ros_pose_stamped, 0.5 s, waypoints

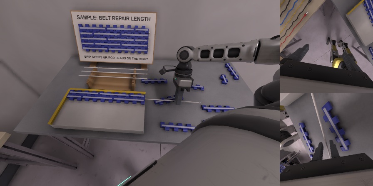R 277 -355 42, -35 24 -91, 73 -53 -42, 22. L 270 300 371, 0 0 -100, 0 -100 0, 110. Base. Head -32 51. Camera 105 -40 483, 54 -33 -78, -53 -85 0
right_pose: {position: {x: 0.2775, y: -0.3550, z: 0.0417}, orientation: {x: -0.870, y: -0.444, z: 0.101, w: 0.190}}
right_gripper: {position: 0.0222}
left_pose: {position: {x: 0.2699, y: 0.2998, z: 0.3706}, orientation: {x: 1.000, y: 0.000, z: 0.000, w: 0.000}}
left_gripper: {position: 0.1100}
base: {forward: 0.0000, left: 0.0000, turn_left: 0.000}
head: {pan: -0.554, tilt: 0.889}

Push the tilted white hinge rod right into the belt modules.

right_pose: {position: {x: 0.2157, y: -0.4395, z: 0.0407}, orientation: {x: -0.869, y: -0.445, z: 0.103, w: 0.191}}
head: {pan: -0.552, tilt: 0.889}
